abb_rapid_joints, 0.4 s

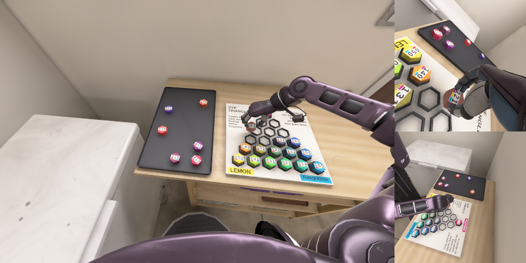R joints 79 68 -91 95 117 -57 -62, 461 -250 926, 1 0 -100, 24 97 0, 28, tips 13 19 104, 20 57 105, 5 62 105, -8 35 48, -18 34 43. Torso joints 676. Base. Camera 123 -9 1387, 57 -4 -82, -8 -100 0
MoveAbsJ [78.8,68.1,-91.5,95.0,117.3,-56.6,-61.9], vmax, fine, tool0;
g_MoveTo 28.4;
Set_thumb [12.8,18.5,104.1];
Set_index [19.7,57.5,104.6];
Set_middle [5.4,61.7,105.3];
Set_ring [-8.3,34.7,47.9];
Set_little [-18.2,34.4,43.5];
Set_torso [676.3];
Set_base [0.0,0.0,0.0];

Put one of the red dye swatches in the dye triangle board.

MoveAbsJ [73.9,76.5,-90.4,94.7,121.8,-59.4,-74.9], vmax, fine, tool0;
g_MoveTo 13.6;
Set_thumb [13.6,30.8,101.1];
Set_index [18.7,53.7,103.8];
Set_middle [5.1,53.5,102.7];
Set_ring [-8.4,34.3,48.4];
Set_little [-17.9,34.4,43.5];
